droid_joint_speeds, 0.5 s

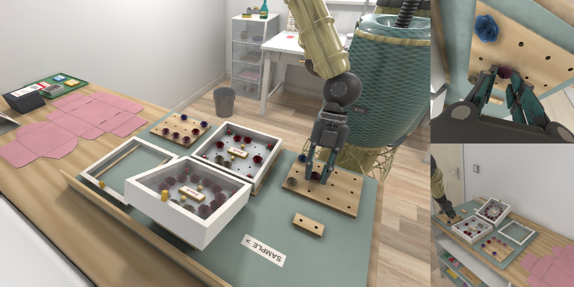R joints 147 16 40 126 -81 -35 75, 634 10 54, 40 13 -91, -30 95 0, 28. Torso joints 459. Base. Camera 1130 94 528, -56 -53 -64, -67 74 -4

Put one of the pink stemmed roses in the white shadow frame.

[0.02, 0.05, 0.04, -0.01, 0.07, -0.07, -0.08, 0.82, 0.000, 0.000, 0.000, 0.000]
